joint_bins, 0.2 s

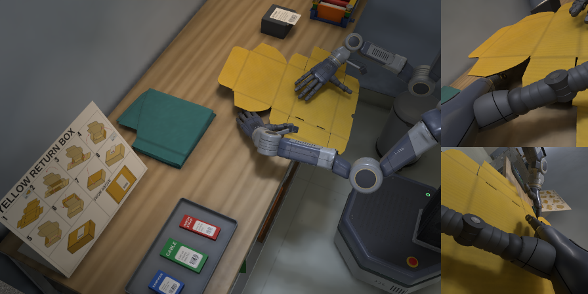R joints 4 19 -6 84 52 -72 -83, 534 -45 785, 38 23 -89, 16 94 31, 96, tips 122 2 30, 28 147 93, 5 153 102, -23 149 92, -43 118 91. L joints 39 51 -51 47 88 -58 -61, 647 227 774, 12 -30 -95, -71 64 -29, 96, tips 122 -1 31, 25 -136 105, 4 -154 101, -17 -137 105, -33 -114 95. Torso joints 520. Base. Camera 312 1185 2008, 27 -54 -79, -90 -44 -1

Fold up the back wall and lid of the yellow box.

124 124 126 145 108 123 167 255 128 129 129 128 128 128 128 128 128 128 128 128 128 128 128 128 128 128 128 128 128 128 255 128 128 128 128 128 128 128 128 128 128 128 128 128 128 128 128 128 128 128
